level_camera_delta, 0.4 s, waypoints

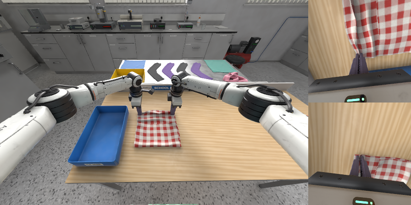R 121 536 430, 0 100 0, 1 0 -100, 7. L -95 536 428, 0 100 1, 1 1 -100, 3. Base. Head 0 46. Camera 549, 0 71 70, 100 0 0

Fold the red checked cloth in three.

R501506500499500500497 L499505499499500500497 B500500500
